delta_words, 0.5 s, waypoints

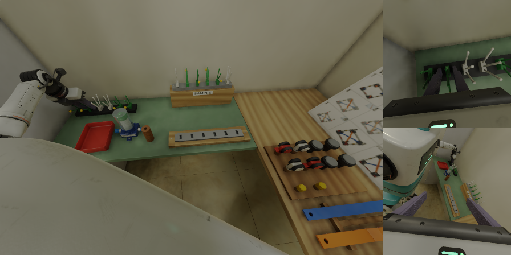R 258 113 26, -66 57 49, 30 -39 87, 128. L -576 491 536, -4 91 42, 100 0 10, 34. Base. Head 24 51. Camera 529, 0 78 62, 100 0 0

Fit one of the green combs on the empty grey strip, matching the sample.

R right 0 L up 1 tipaway 0 close 34 B500500500
